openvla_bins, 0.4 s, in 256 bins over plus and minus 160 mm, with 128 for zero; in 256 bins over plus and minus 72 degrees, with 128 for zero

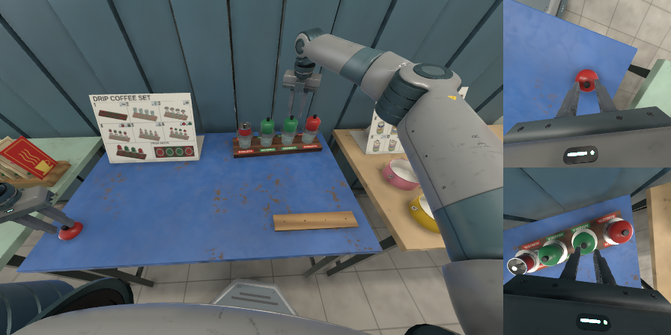R 189 -238 734, 4 58 82, 94 27 -23, 31. L -635 195 558, 0 66 75, -87 37 -33, 36. Base. Head 7 49. Camera 597, 0 -66 -75

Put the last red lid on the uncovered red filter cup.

153 191 91 123 128 132 62 128 130 130 128 128 128 12 128 128 128 128 128
